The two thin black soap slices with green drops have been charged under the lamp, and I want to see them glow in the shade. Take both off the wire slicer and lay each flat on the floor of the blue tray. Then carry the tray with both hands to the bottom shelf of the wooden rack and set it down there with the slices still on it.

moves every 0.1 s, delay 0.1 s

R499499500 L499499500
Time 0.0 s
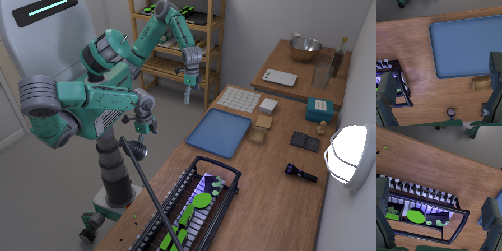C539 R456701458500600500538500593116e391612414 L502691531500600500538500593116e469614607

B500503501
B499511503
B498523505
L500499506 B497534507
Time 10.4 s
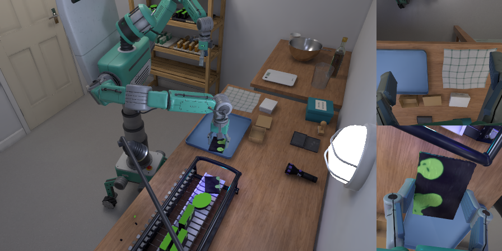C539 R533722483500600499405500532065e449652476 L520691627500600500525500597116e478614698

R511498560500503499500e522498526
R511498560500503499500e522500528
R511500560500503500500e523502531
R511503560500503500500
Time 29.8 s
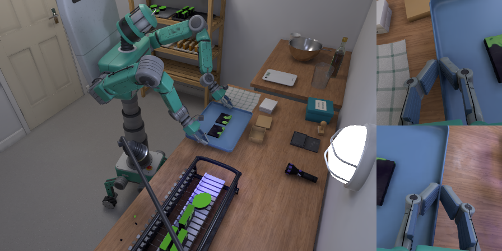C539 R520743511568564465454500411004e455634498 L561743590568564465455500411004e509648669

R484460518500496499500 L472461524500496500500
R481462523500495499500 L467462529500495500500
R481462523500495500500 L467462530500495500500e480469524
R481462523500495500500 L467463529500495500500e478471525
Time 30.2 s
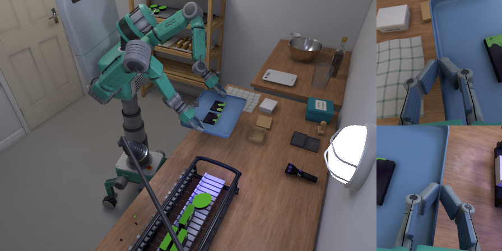C539 R513727519571564470461500408004e443620503 L548727601571564470461500408004e500633678

R481462523500495500500 L467463529500495500500e474471524
R480463522500495499500 L466463528500495500500e471470523
R480463522500495499500 L466462528500495500500e468471524
R481463522500495500500 L466463527500495500500e465473525
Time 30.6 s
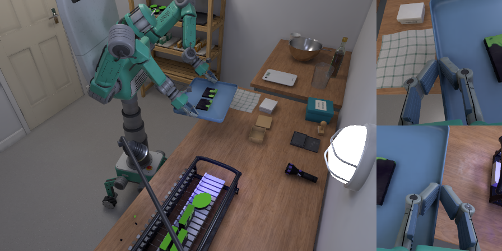C539 R505711528573564475468500405004e428608509 L533711613573564475467500405004e488619689

R482464522500496500500e463484506 L468464526500495500500e462476525
R484467520500496499500e471494489 L471468524500496500500e464480524
R487473516500496499500e480501479 L476473519500496500500e475490525
R491481510e488503481 L483481512e489500521
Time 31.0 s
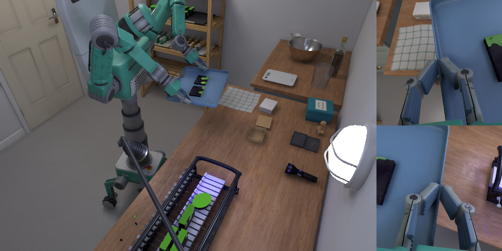C539 R498698537574564479473500404004e414603507 L521698623574564480474500404004e473611700

R495488506501498500500e494504487 L491488507e497504515
Re499502493 L496494503500499501500e500503508
R499497501
hold
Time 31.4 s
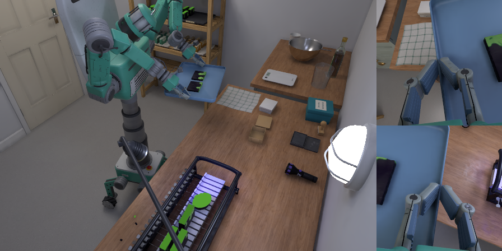C539 R497695539574565481475500403004e412604504 L519695625574564481475500403004e472612705

hold
hold
L498498500
hold
L497498499
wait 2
R498497501500500499500
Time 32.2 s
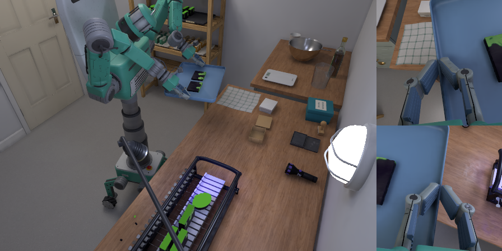C539 R497695538574565481475500403004e412604504 L519695625574564481475500403004e472612704

hold
R499498501 B500501502
B502505506
B504512513
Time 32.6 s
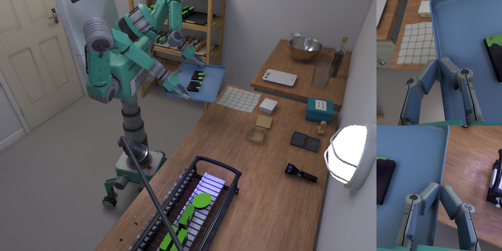C539 R497695539574564482476500403004e413604504 L519695626575564482476500403004e471612705

B506519520
B507525527
B508530533
B510536540
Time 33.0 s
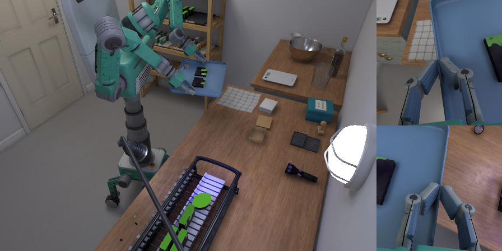C539 R508695555575564487483500401004e427603516 L522695643576564488484500401004e469612721

B512541546
B513546552
B513550557
R498497502 B514554561
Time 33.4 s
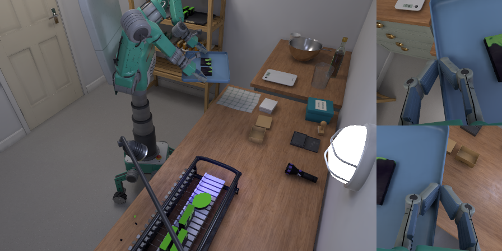C539 R522695585576564497496500400004e444603531 L525695674577564497496500400004e463612740

B515558566
B516562570
B517565573
B517568575
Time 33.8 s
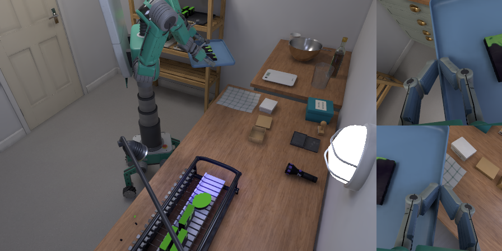C539 R537695640575564515519500402004e476603573 L520695727575564515519500402004e442612780

B517570577
B518571579
B518572580
B517572580
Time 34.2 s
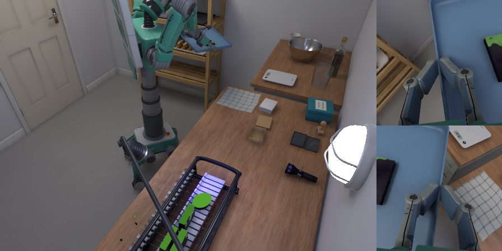C539 R539695699569564532542500409004e495603619 L502695780570564532542500409004e414612813

B517571580
B517570579
B517569577
B517567575
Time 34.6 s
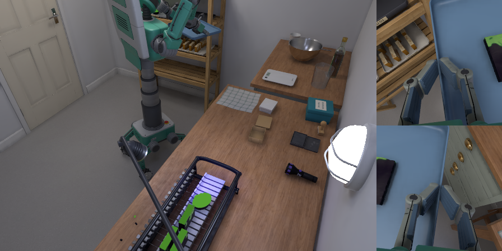C539 R527695757560564547562500421004e504604668 L472695826560564547562500422004e380612837

B516564572
B516561569
L499497497 B515558565
B514554560
